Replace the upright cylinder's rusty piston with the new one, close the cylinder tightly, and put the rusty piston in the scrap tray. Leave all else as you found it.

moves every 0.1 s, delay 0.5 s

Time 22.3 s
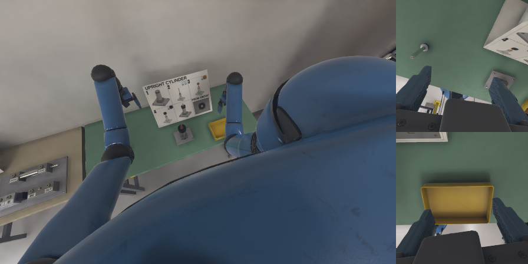C564 R544685381500600500586500551094e541647304 L409655356500600500586500551094e429622283

hold
B495499494
B484496479
B469494462
B459492449
B456492445
B460492450
B470494464
B486497482
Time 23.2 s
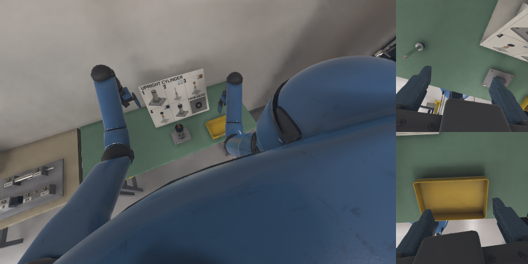C564 R545685381501600499586500551094e541646304 L410656355501600500586499551094e430621281

hold
hold
hold
hold
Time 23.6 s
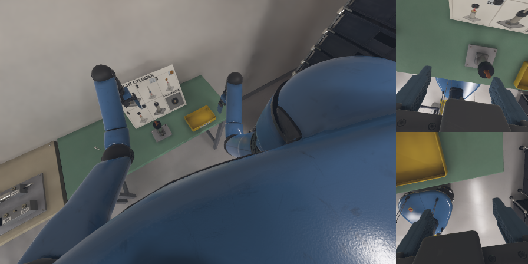C564 R542684382499600500586501551094e534647308 L408654357499600500586501551094e423622285

hold
hold
hold
R497500501
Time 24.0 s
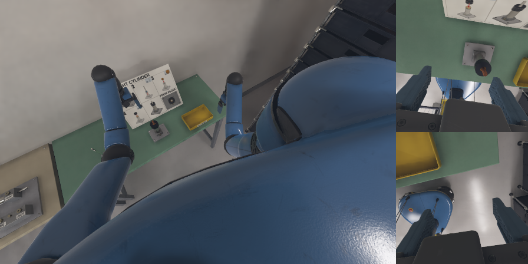C564 R545685381500600500586500551094e543646303 L410656356500600500586500551094e431622282

hold
L498502502500500500486 B500500500
L506504500500505500500
L515509498500512500500
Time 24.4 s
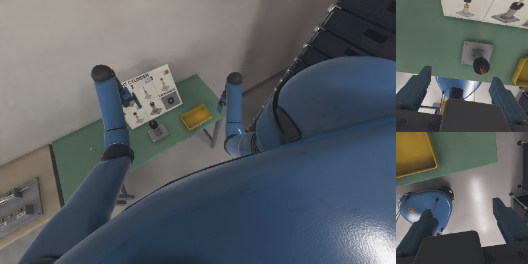C564 R543684382500600500586500551094e539647305 L408654356499600500586500551094e427622284

L518513498500515500500
L517516499500516500500
L515518500500516500500
L515519500500516500500
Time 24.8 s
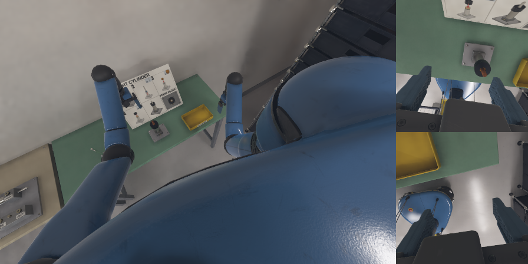C564 R544685381500600500586500551094e542646304 L410656356500600500586500550094e430622282

L515518500500516500500
L517517500500517500500
L517516500501516500500
L517516499500516500500
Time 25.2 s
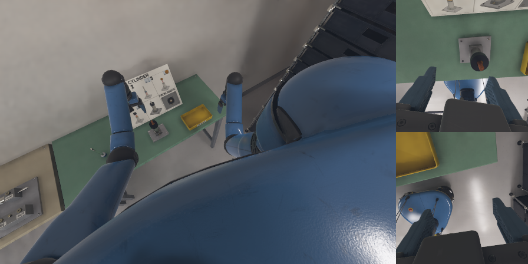C564 R543684382500600500586500551094e540647305 L416662356500600500596500529080e431624282

L514513499500513500500
L509510500500510500500
L505506501
hold
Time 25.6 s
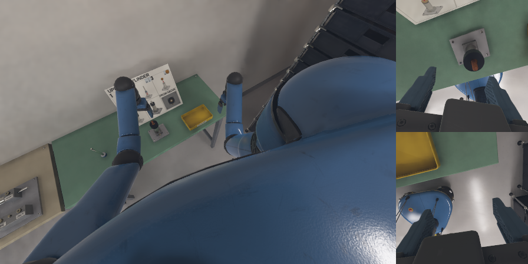C564 R544685381500600500586500551094e541647304 L423670356500600500600500504080e436627279

hold
L500499499
L500500499500501500492
L500508499
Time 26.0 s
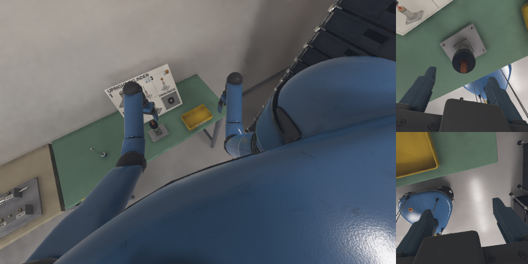C564 R544685382500600500586500551094e541647304 L428676356500600500599500486080e439629278

L500517499
L501526500
L501531500
L501530499
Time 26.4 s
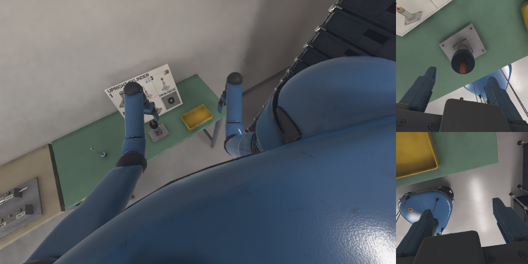C564 R544685381500600500586500551094e541647304 L429676356500600500599500486080e439629278

L501524499
L501516500
L500511500
L500506499
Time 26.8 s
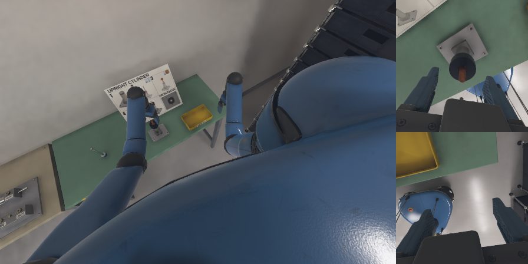C564 R544685381500600500586500551094e541647304 L429685356500600499599500485072e439629277

hold
L500500500
L500500500501499500460
L500499500500499500460
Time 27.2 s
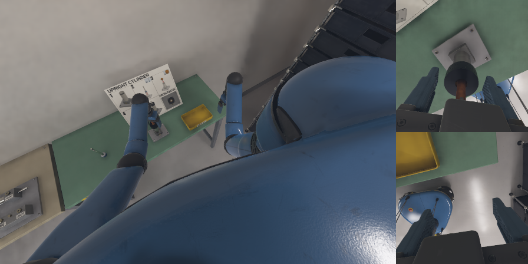C564 R544685381500600500586500551094e541647304 L429694356500600500599500485072e439629277

L500499500500500500460
hold
L500500499500500500460
L500500499500500500460
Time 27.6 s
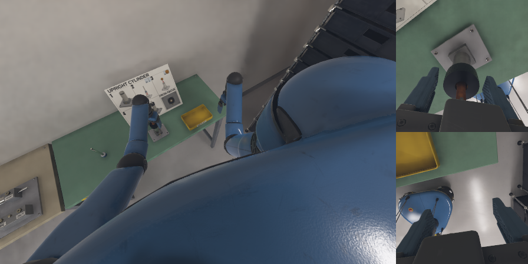C564 R544685381500600500586500551094e541647304 L429695356500600500599500485072e439629277

L500500499500500500490
L500500499500500500490
L500500499500500500490
hold
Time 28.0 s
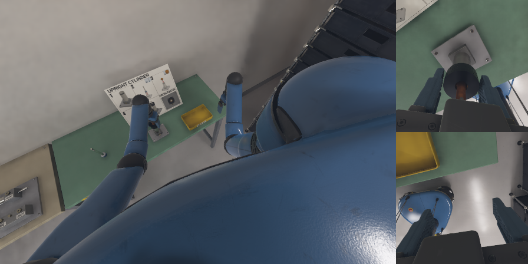C564 R544685381500600500586500551094e541647304 L429695356500600500599500486050e439630277

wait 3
L500500500500478500500
L500500500500456500500
L500500500500449500500
L500500499500448500500
L500500499500447500500
L500500499500448500500
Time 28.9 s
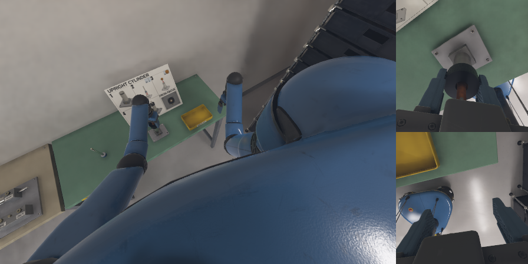C564 R544685381500600500586500551094e541647304 L429695356500600500600500490048e439630277

L499500499500448500500
L499500499500448500500
L499500499500448500500
L499500499500448500500
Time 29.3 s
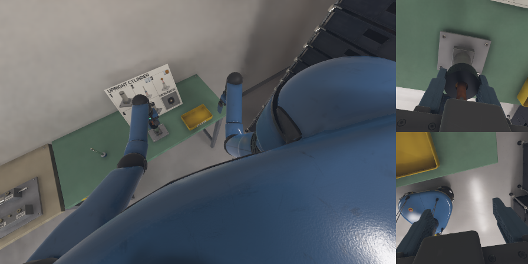C564 R544685381500600500586500551094e541647304 L429695356500600500578500563048e439629277

L499500498500448500500
L499500498500447500500
L499500498500447500500
L499500498500448500500
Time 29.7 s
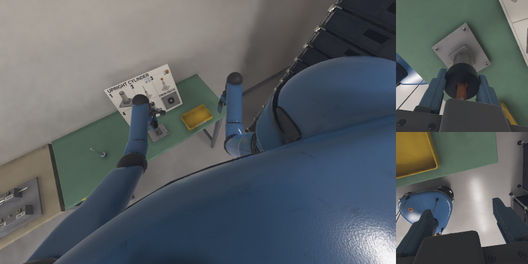C564 R544685381500600500586500551094e541647304 L429695356500600500509500600048e439629277

L499500497500448500500
L499500497500451500515
L500500497500469500511
L500500497499488500500
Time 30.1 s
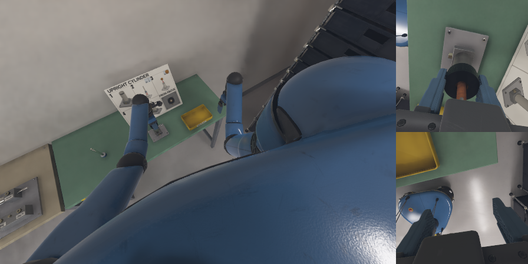C564 R544685381500600500586500551094e541647304 L429695356500600500435500576048e439629277

hold
hold
hold
hold
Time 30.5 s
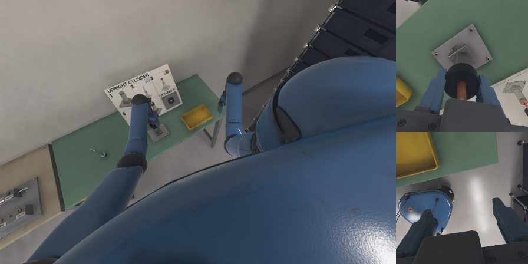C564 R544685381500600500586500551094e541647304 L429695356500600500401500513048e439629277

L500500501
hold
hold
hold
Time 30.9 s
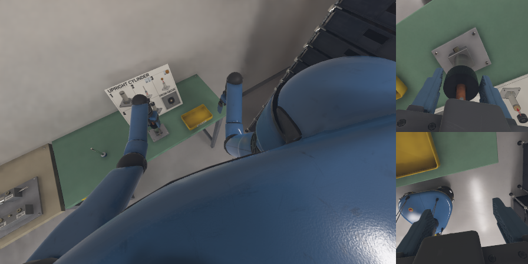C564 R544684382500600500586500551094e541647305 L429695356500600499400500508059e439629277

hold
L500500500501523500500
L500500500501546500500
L500500499500554500500
L500500500500555500500
L500500500500555500500
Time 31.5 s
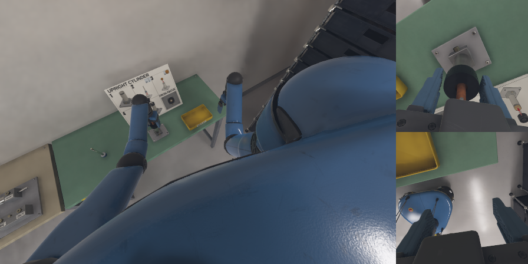C564 R544685381500600500586500551094e541647304 L429695356500600499400500508059e439629277

L500499500500554500500
L500499499500554500500
L500499500500555500500
L500500500500555500500
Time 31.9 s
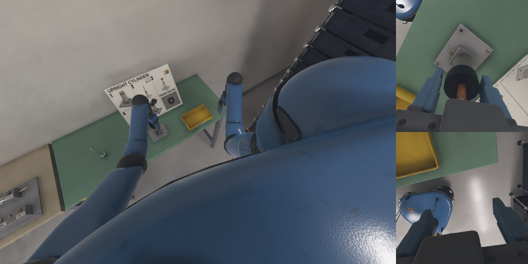C564 R544685381500600500586500551094e541647304 L429695356500600500420500559059e439629277

L500500500500554500500
L500500499500554500500
L500500500500555500500
L500500500500555500500
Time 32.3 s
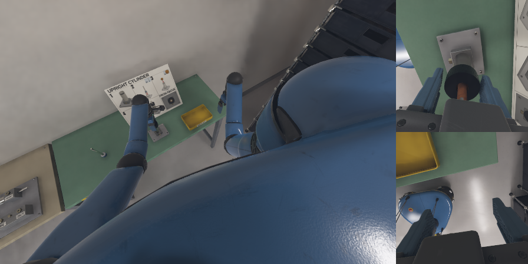C564 R544685381500600500586500551094e541647304 L429695356500600500490500599059e439629277

L500499500500555500500
L500499500500555500500
L500499500500554500500
L500500500500554500500
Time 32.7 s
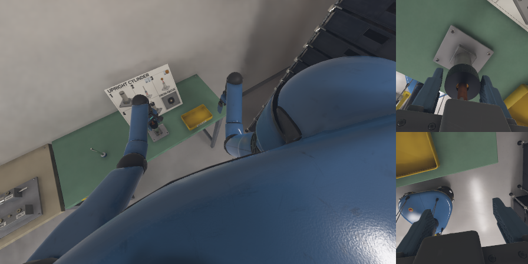C564 R544685381500600500586500551094e541647304 L429695356500600500567500574059e439630277

L500500499500554500500
L500500499500555500500
L500500500500555500500
L500499500500555500500
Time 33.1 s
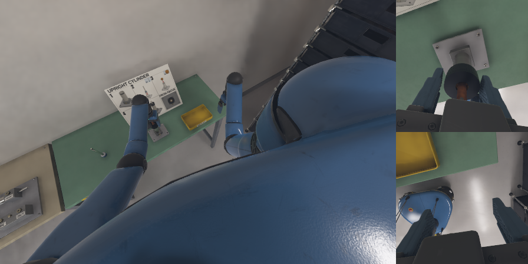C564 R544685381500600500586500551094e541647304 L429695356500600500600500500059e439629277

L500499500500555500500
L500500500500555500500
L500500500500554500500
L500500500500554500500
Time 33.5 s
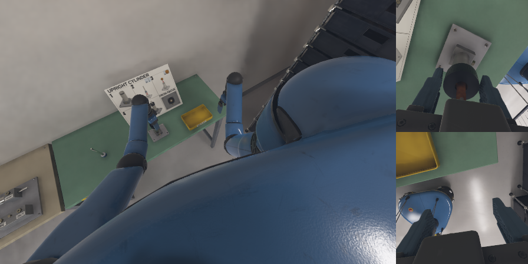C564 R544685381500600500586500551094e541647304 L429695356500600500567500426059e439629277

L500500500501555500500
L500499499501555500500
L500499499500551500460
L500500500500531500460
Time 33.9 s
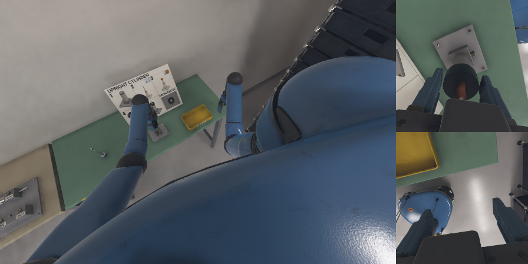C564 R544685381500600500586500551094e541647304 L429695356500600500490500401059e439629277

L500500500500512500460
hold
L500500500500497500460
L500499500500477500490
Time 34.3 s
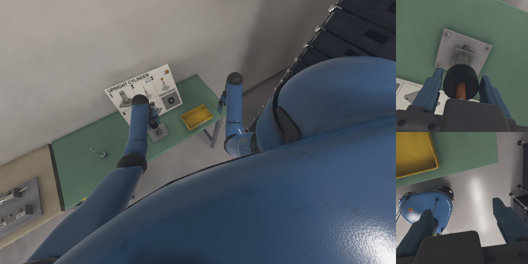C564 R544685381500600500586500551094e541647304 L429695356500600500419500441059e439629277

L500499500500456500490
L499499500500447500490
L499499500500446500500
L499499499500445500500
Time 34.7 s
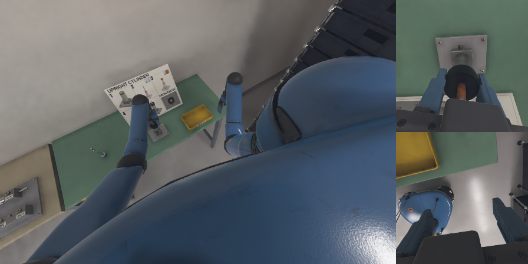C564 R544685381500600500586500551094e541647304 L429695356500600500406500467048e439629277

L499499499500445500500
L499499499500445500500
L499499499500445500500
L499499499500445500500
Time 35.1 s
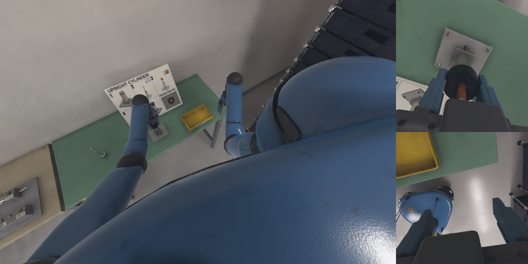C564 R544685381500600500586500551094e541647304 L429695356500600500437500422048e439629277

L499499499500445500500
L499499498500445500500
L499499498500445500500
L499499498500445500500
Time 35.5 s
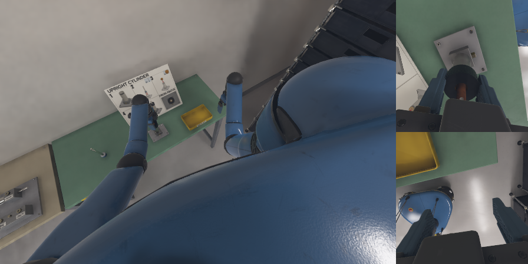C564 R544685381500600500586500551094e541646304 L429695356500600500515500401048e439629277

L499499498500445500500
L500499498500445500500
L500499498500446500500
L500499498500446500500
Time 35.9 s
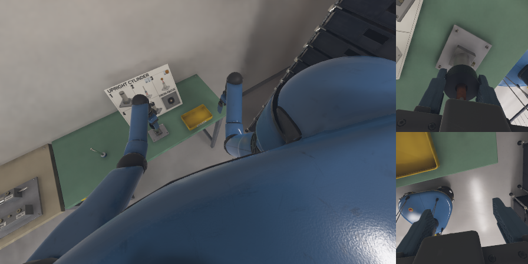C564 R544685381500600500586500551094e541647304 L429695356500600500584500445048e439629277

L500499498500445500500
L500499498500445500500
L500499498500445500500
L500499498500445500500
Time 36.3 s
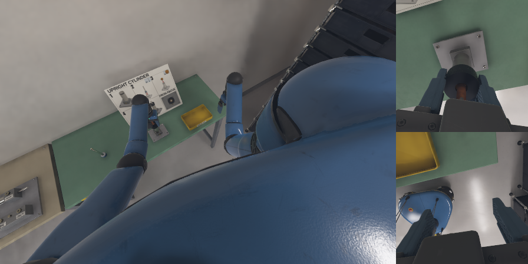C564 R544685381500600500586500551094e541646304 L429695356500600500597500525048e439629277

L500499498500445500500
L500499499500446500500
L500499499500446500500
L500499499500445500500
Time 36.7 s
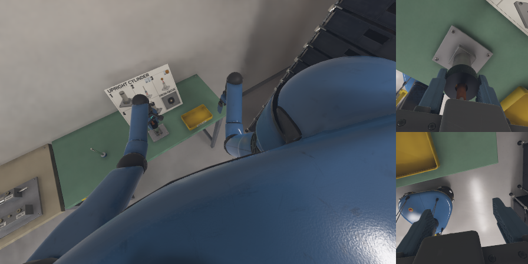C564 R544685381500600500586500551094e541646304 L429695356500600500546500589048e439629277

L500499499500445500500
L500499499500445500500
L500499499500449500515
L500499499500468500511
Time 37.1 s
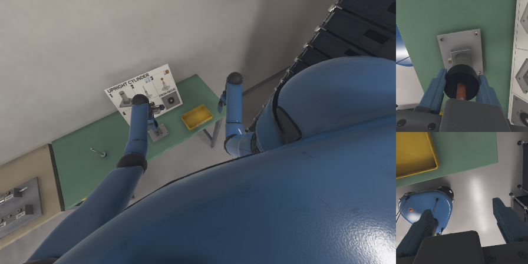C564 R544685381500600500586500551094e541646304 L429695356500600500465500594048e439629277

L500499499500488500500
L500500500500497500500
L500500500
hold
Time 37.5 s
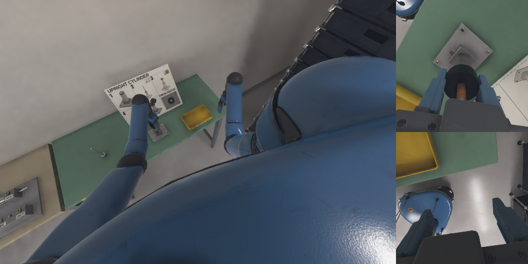C564 R544685381500600500586500551094e541646304 L429695356500600500407500537048e439629277

hold
hold
hold
L500500499500523500500
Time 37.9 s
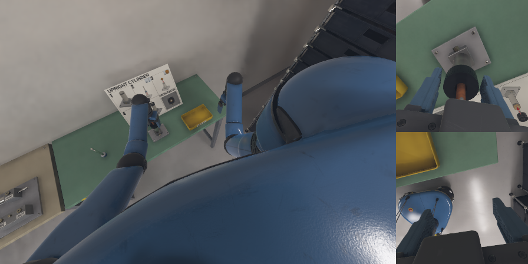C564 R544685382500600500586500551094e541647304 L429695356500600500400500508063e439629277

L500500500500546500500
L500500500500554500500
L500499500500555500500
L500499500500555500500
L500500500500554500500
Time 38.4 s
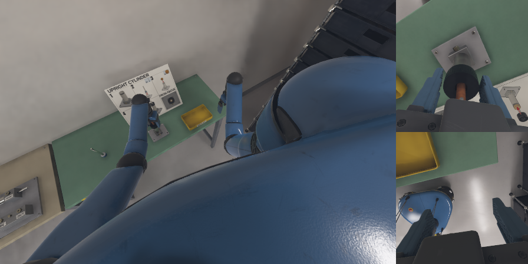C564 R544685381500600500586500551094e541647304 L429695356500600500400500508059e439629277

L500500499500555500500
L500500499500555499500
L500499500500555499500
L500499500500554500500
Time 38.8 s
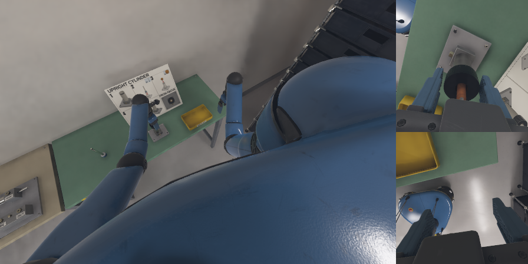C564 R544685381500600500586500551094e541647304 L429695356500600500434500575059e439629277

L500500500500554500500
L500500500500555500500
L500499500500555500500
L500500500500554500500
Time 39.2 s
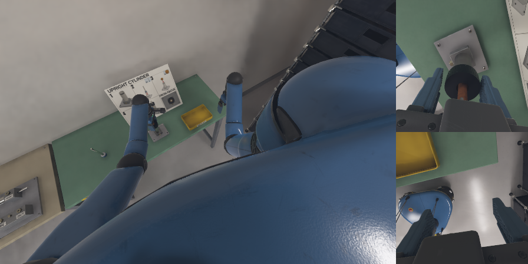C564 R544685381500600500586500551094e541647304 L429695356500600500511500599059e439629277

L500500500500554500500
L500499500500555500500
L500499499500555500500
L501500499500555500500
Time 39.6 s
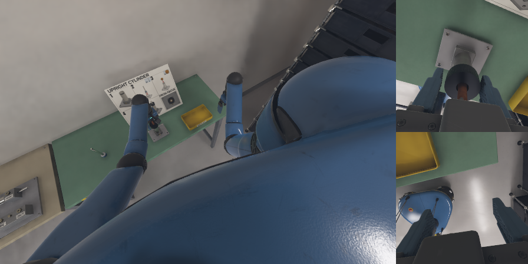C564 R544685381500600500586500551094e541647304 L429695356500600500581500559059e439629277

L500500500500554500500
L500500500500554500500
L500500500500555500500
L500500499500555500500
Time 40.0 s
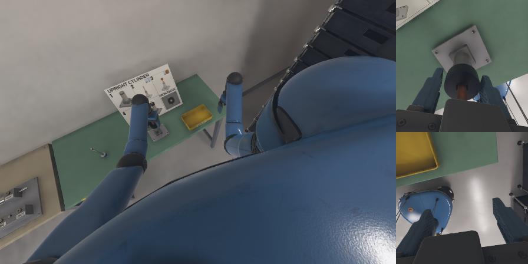C564 R544685381500600500586500551094e541647304 L429695356500600500598500479059e439629277

L500499500500555500500
L500500500500554500500
L500500500500554500500
L500499499500555500500
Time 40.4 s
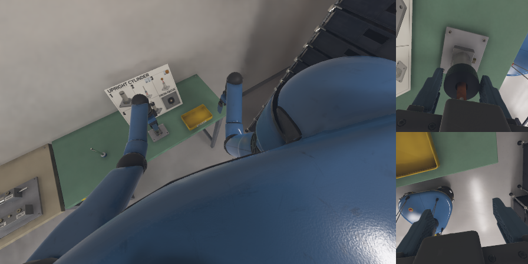C564 R544685381500600500586500551094e541647304 L429695356500600500551500414059e439629277

L500499500500555500500
L500500500500551499460
L500500500500531499460
L500500499500511500460
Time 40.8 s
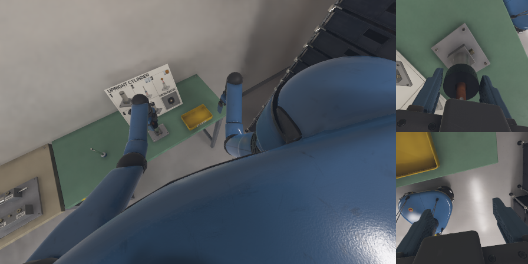C564 R544685381500600500586500551094e541647304 L429695356500600500470500405059e439629277

L500499499501503500460
L500499499500497500490
L500499499500477500490
L500499499500456500490
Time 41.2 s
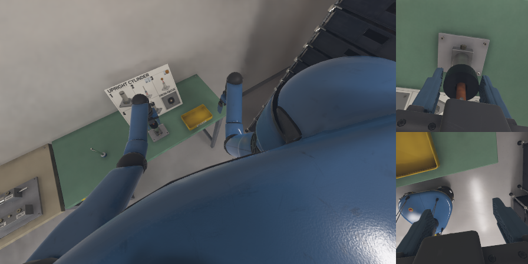C564 R544685381500600500586500551094e541647304 L429695356500600499410500457059e439629277

L500499499500447500500
L499499499500445500500
L499499499500445500500
L499499499500445500500
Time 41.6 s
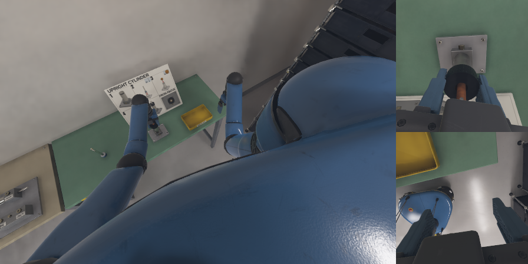C564 R544685381500600500586500551094e541647304 L429695356500600500406500465048e439629277

L499499499499445500500
L499499499499445500500
L499499499500445500500
L499499499499445500500
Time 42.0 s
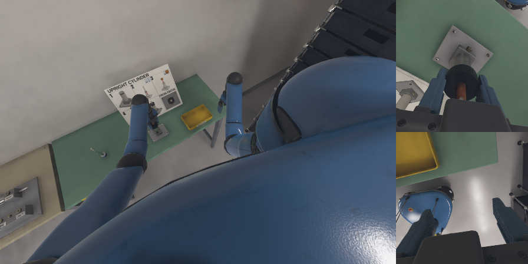C564 R544685381500600500586500551094e541646304 L429695356501600500454500411048e439629277

L499499498499445500500
L500499498500445500500
L500499498499446500500
L500499498499446500500
